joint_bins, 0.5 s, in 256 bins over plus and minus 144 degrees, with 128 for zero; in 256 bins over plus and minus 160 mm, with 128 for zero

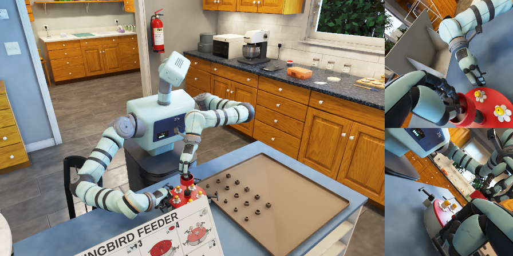R joints 48 61 -20 91 -86 106 74, 479 -224 41, -11 41 -91, -22 88 42, 0, tips 18 37 68, 15 38 104, 5 37 63. L joints 112 29 -66 95 98 -84 71, 484 -137 150, 1 -1 -100, -66 75 -1, 10, tips 16 -29 103, 22 -48 104, 4 -56 106. Torso joints 154. Base. Camera 1172 -576 752, -74 50 -45, 57 82 -1

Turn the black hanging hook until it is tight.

128 128 128 128 128 128 128 0 128 128 128 128 128 128 128 128 128 132 127 124 129 127 125 143 4 131 151 141 131 118 133 129 112 136 128 128 128 128
